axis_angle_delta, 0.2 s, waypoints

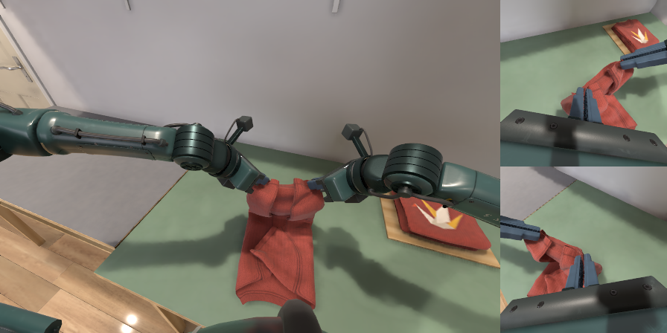R 485 -65 200, 52 48 -71, 71 -71 4, 5. L 476 61 201, 52 -49 -70, -71 -70 -3, 4. Base. Head 11 39. Camera 113 17 534, 76 15 -63, 20 -98 0

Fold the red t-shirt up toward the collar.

right position: -4.2 -0.1 -3.2; rotation: -0.17 -0.03 0.98 2.8; gripper: 0.0
left position: -4.3 0.1 -3.2; rotation: 0.18 -0.08 -0.98 5.6; gripper: 0.0
base: 0.0 0.0 0.0
head: 0.0 0.2
